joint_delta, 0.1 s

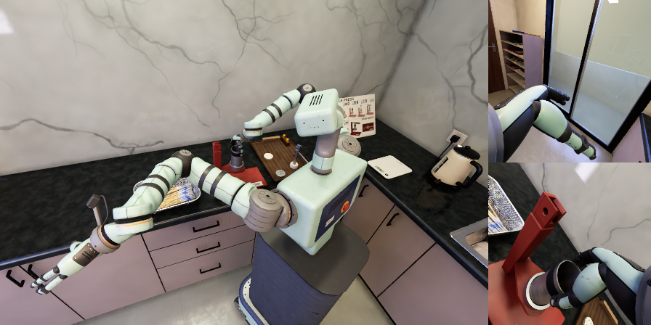R joints 118 43 -99 112 -134 85 -99, 481 -29 224, -1 0 -100, 99 -10 -1, 55, tips 12 6 104, 18 73 105, 4 73 105. L joints 97 33 87 120 -28 -81 29, 243 709 396, 67 47 -57, 58 -82 0, 81, tips 13 10 103, 18 -89 104, 3 -90 105. Torso joints 266. Base. Camera -205 583 918, 55 -53 -64, -67 -74 5

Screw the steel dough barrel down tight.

R527419485424528655625483t501514499i500489500m500495500 L500500500499499500501500 B500500500
